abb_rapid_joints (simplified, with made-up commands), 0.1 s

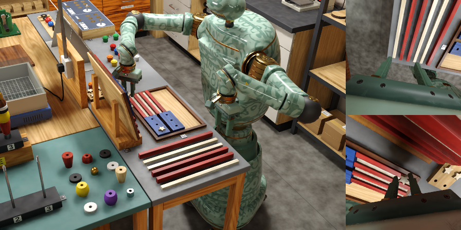R joints 107 28 -94 94 129 -107 57, 524 -115 71, -1 0 -100, 68 -74 0, 27. L joints 117 85 -83 127 156 -136 96, 360 378 162, -1 0 -100, 1 -100 0, 60. Torso joints 247. Base. Camera 1143 1408 1101, -40 -72 -57, -88 47 3
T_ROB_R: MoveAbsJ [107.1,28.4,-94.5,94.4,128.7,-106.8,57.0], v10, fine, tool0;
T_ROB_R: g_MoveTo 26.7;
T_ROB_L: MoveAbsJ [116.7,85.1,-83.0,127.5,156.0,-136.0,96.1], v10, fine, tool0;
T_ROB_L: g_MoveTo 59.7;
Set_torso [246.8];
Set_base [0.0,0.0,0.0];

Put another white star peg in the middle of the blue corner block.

T_ROB_R: MoveAbsJ [107.3,20.7,-94.5,91.9,128.7,-105.9,58.8], v400, fine, tool0;
T_ROB_R: g_MoveTo 0.0;
T_ROB_L: MoveAbsJ [116.7,85.1,-83.0,127.5,155.9,-135.9,95.9], v10, fine, tool0;
Set_base [-0.1,-0.2,0.0];
